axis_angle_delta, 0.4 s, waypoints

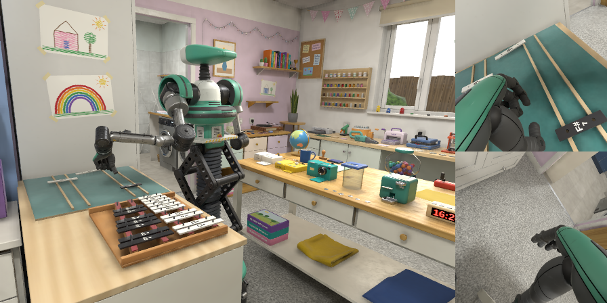R 316 -242 64, -24 -14 -96, 97 1 -24, 96, tips 15 -12 123, 21 106 124, 4 106 125, -13 107 122, -28 104 102. L 21 549 80, -4 -26 -96, -99 17 0, 17, tips 17 -24 106, 17 -69 108, 6 -44 74, -10 -40 66, -21 -39 60. Base. Camera -1146 1140 442, 64 -74 -20, -75 -66 3

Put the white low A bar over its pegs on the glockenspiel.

right position: 0.0 0.0 0.0; rotation: 0.28 0.95 -0.14 0.1; thumb: 0.0 0.0 0.0
left position: 15.1 1.0 0.1; rotation: 0.34 -0.23 0.91 1.4; thumb: 0.0 0.0 0.0; index: 0.0 0.0 0.0; middle: 0.0 0.0 0.0; ring: 0.0 0.0 -0.1; little: 0.0 0.0 0.0
base: 0.0 0.0 0.0
